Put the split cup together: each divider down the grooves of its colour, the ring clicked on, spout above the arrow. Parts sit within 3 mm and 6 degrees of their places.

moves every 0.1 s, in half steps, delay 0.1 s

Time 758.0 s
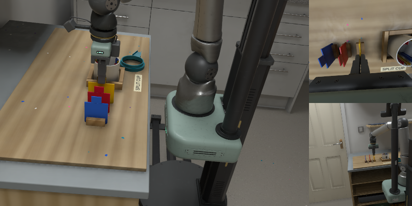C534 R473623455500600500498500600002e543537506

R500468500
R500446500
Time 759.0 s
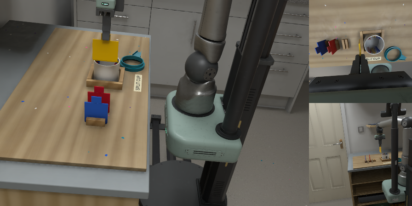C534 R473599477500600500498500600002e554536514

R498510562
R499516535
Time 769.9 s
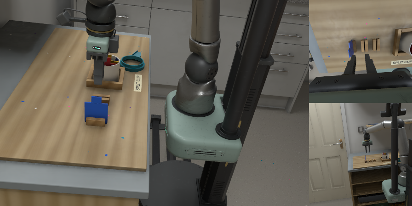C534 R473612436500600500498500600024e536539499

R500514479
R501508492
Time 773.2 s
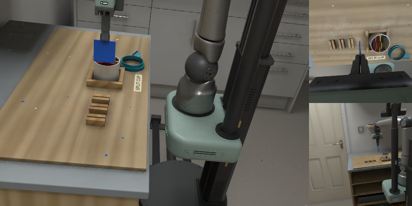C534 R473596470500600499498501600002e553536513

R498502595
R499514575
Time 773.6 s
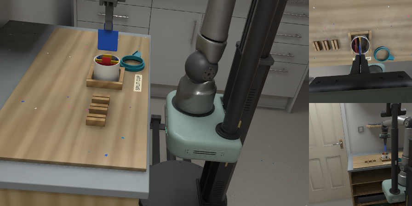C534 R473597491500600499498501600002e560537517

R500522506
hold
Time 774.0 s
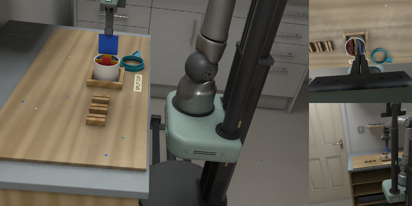C534 R473602494500600500498500600002e560537518

hold
R500508500
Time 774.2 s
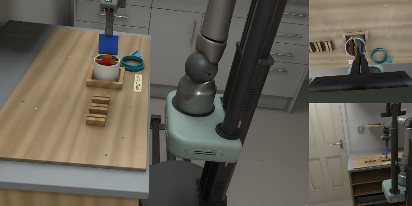C534 R473602494500600500498500600002e560537518

R500518500
R500526500
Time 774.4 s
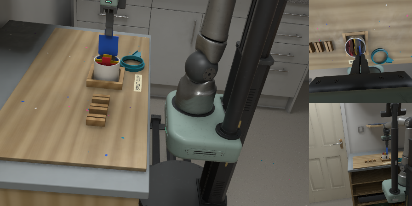C534 R473604494500600500498500600002e560537518

R500534500
R500548500
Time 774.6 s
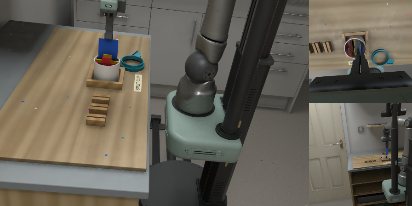C534 R473607494500600500498500600002e559537518

R500558500
R499556498
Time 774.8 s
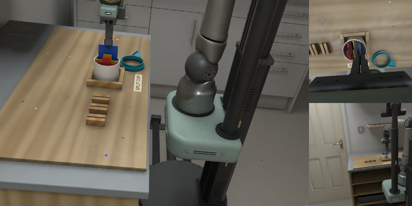C534 R473613494500600500498500600002e559537518

R500548500
R500530500
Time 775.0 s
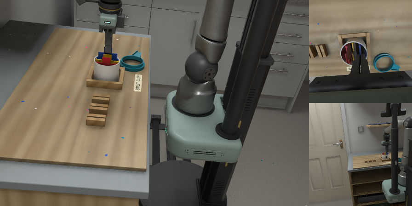C534 R473619494500600500498500600002e557537517

R500514500
hold
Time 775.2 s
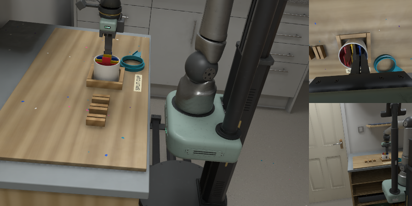C534 R473622494500600500498500600002e556536516

hold
R500502500500500500510
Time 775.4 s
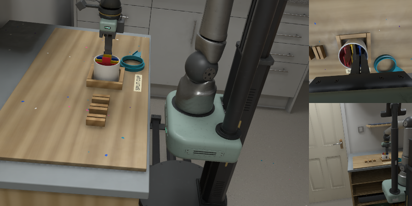C534 R473622494500600500498500600002e556536516

hold
hold
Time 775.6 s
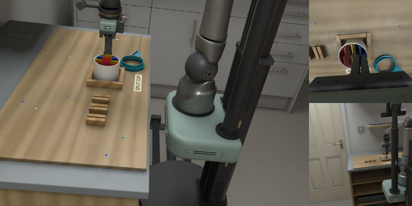C534 R473622494500600500498500600012e556536516

hold
hold
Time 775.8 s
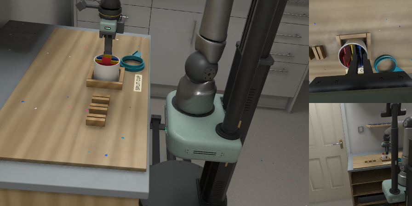C534 R473622494500600500498500600012e556536516

R500484500
R501464502
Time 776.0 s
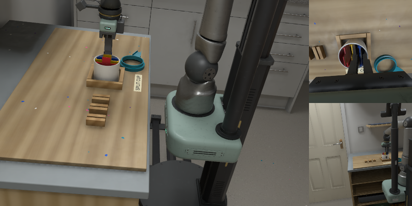C534 R473622494500600500498500600012e556536516

R512454514500496500500
R525456532500490500540
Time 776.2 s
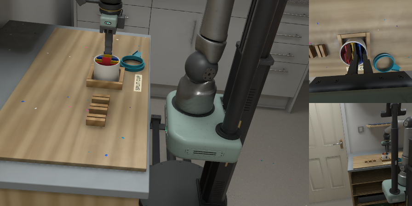C534 R473617494500600500498500600012e557537517

R543472555500472500540
R557490572500454500537
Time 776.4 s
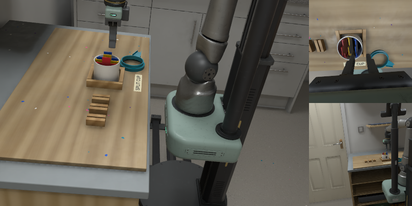C534 R477612499500600500492500600045e562537519

R544498554502462499500e547512539
Re512506532
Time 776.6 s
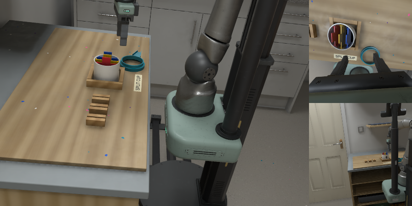C534 R483612507499600499474500597067e570538523

R498502501e494502527
Re493502525
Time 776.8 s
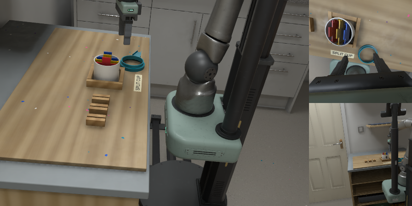C534 R484612507500600500471500596067e571539527

R500500500500500500500e494502524
R503502503500498500537e497504527
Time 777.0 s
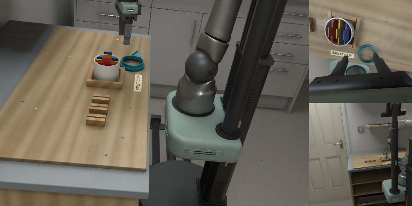C534 R484612508500600500471500596067e570539529

R523518530500476500500e520512541
R543538555500452500500e542524554
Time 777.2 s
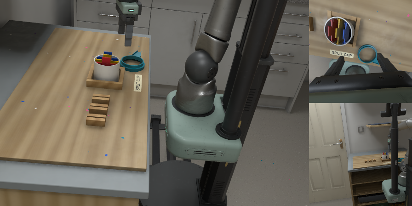C534 R485613509500600500467500595101e570540532

R540554550500448500500e534522548
R522564528500456500500
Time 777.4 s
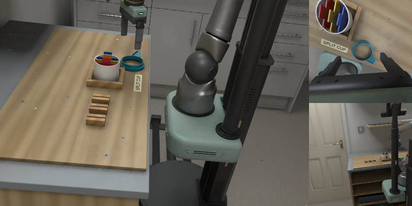C534 R490618516500600500449500586104e575542538

R510554512500474500500
R505536506
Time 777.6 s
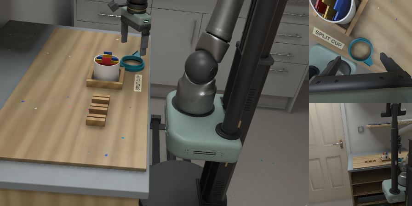C534 R492625518500600500437500577104e576544542

R501518502
hold
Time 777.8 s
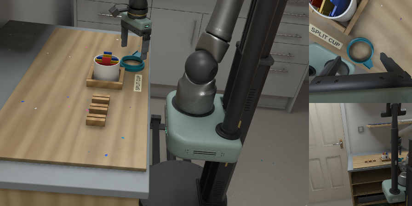C534 R492628518500600500436500576104e576544542

hold
R499518498
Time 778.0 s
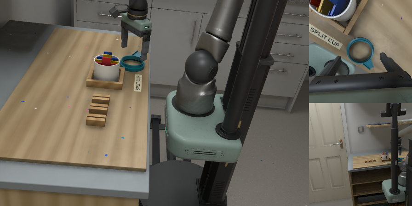C534 R492628518500600500436500577104e576544542

R497538497
R497538497
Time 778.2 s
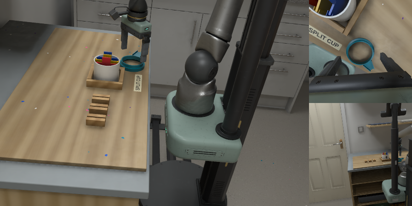C534 R492631518500600500436500577104e575543541

R502528499
R501518502
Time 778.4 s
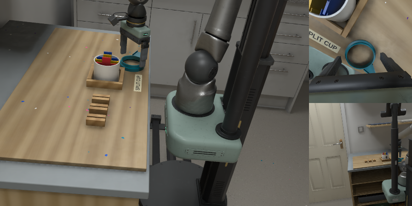C534 R492635518500600500436500577104e573542540

R500512500500500500460
R500504500500500500460
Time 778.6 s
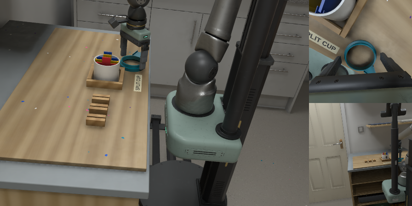C534 R492637518500600500436500577104e572542539

R500500500500500500460
R500500500500500500460
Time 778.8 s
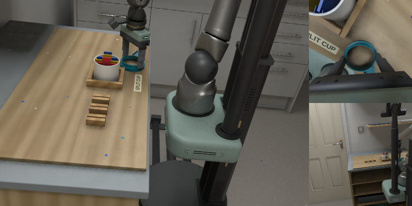C534 R492637518500600500436500577078e572542539

R499498498500502500490
R500482500500508500490
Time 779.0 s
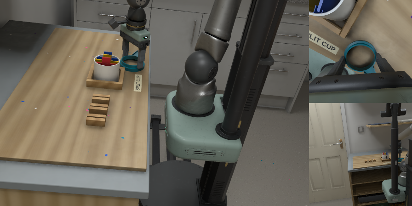C534 R492637518500600500436500577078e572542539

R500460500500516500490
R499436498500534500500e522508507
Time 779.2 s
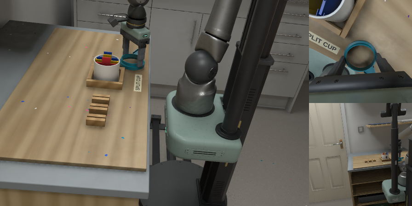C534 R492634518500600500439500580078e573542539

R496420493500552500500e516506510
R486414478500562500500e502498496
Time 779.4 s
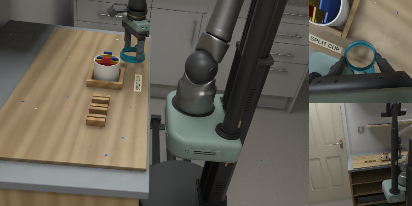C534 R492626517500600500453500588078e575543540

R472418458500566500500e482488470
R459442438499568498500e460478448
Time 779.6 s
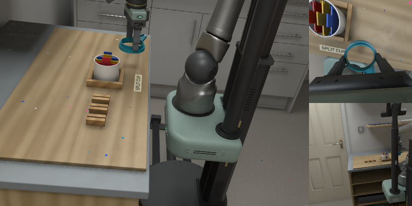C534 R490617514499600500476500597078e576543540

R447468421499568498500e442474436
R441488414500568500500
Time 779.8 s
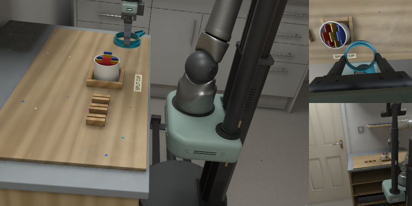C534 R485611507500600500503500600078e572541534

R445500415500566500500
R458518433498554501500
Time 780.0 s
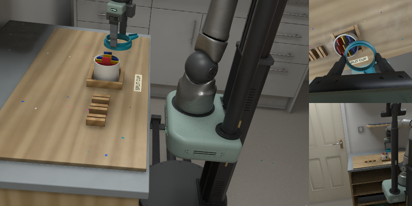C534 R478610497500600501528499596078e565538527

R470532457498538501500
R486530481498520501500
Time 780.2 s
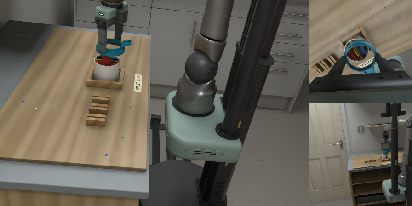C534 R474613490500600500546500589078e558537521

R495524494500506500500
R501512502
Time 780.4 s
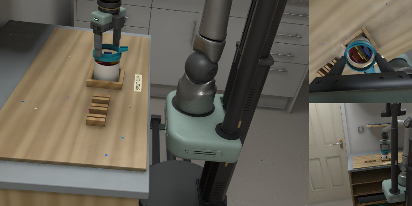C534 R473616489500600500551500586078e556537519

hold
hold
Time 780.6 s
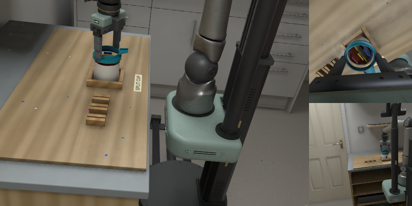C534 R473617489500600500551500586078e555536518

R500500500
hold
R500506500
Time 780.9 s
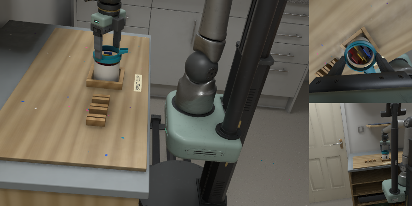C534 R473617489500600500551500586078e555536518

R499512498
R499514498
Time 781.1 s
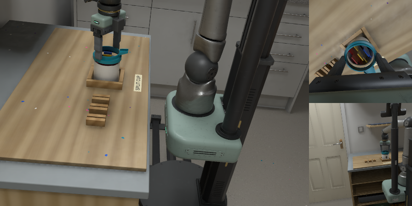C534 R473618489500600500551500586078e555536518

R500512500
R500514500
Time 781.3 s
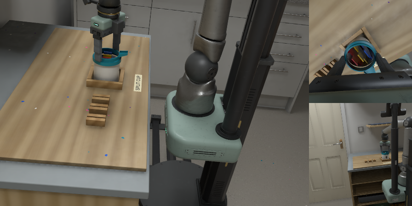C534 R473619489500600500551500586078e555536518

R500518500
R500520500
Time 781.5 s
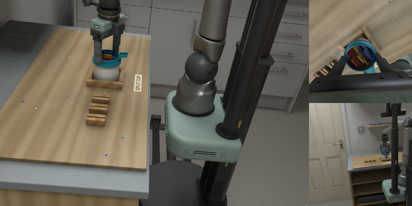C534 R473621489500600500551500586078e554536518

R500522500
R500528500
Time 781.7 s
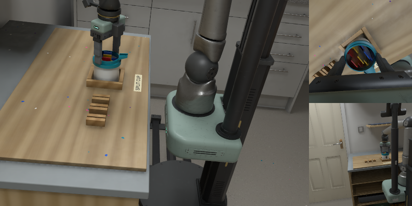C534 R473621489500600500551500586078e554536518

R500530500
R500530500
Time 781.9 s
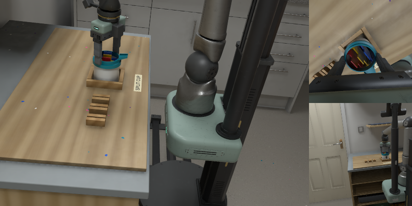C534 R473622489500600500551500586078e554536517

R500528500
R500518500
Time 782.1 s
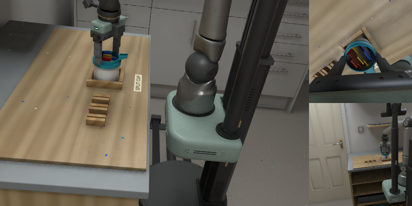C534 R473622489500600500551500586078e554536517

R500506500
R500496500
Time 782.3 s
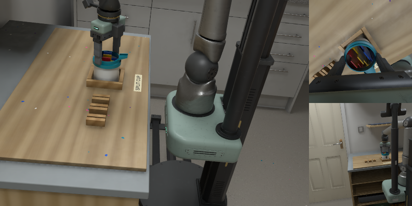C534 R473622489500600500551500586078e554536517

R500488500
R500488500
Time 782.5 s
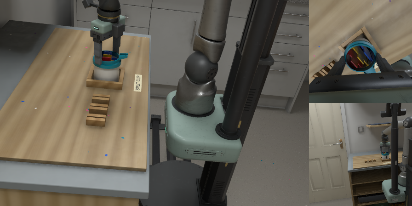C534 R473621489500600500551500586078e554537518

R500494500
hold
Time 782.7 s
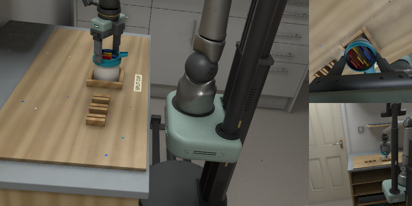C534 R473620489500600500551500586078e555537518

hold
R500506500
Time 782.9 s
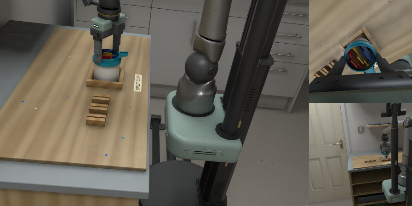C534 R473620489500600500551500586078e555536518

R500512500
R500508500
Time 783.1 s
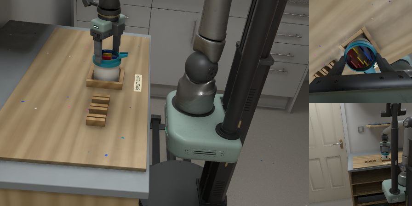C534 R473621489500600500551500586078e554536518

R500502500500500500526
R500502500
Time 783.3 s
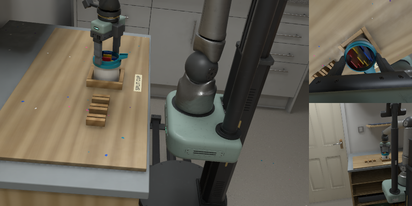C534 R473622489500600500551500586078e554536517

hold
hold
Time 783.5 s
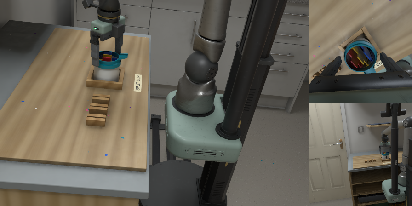C534 R473622489500600500551500586104e554536517

R500498500
R500484500
R500468500
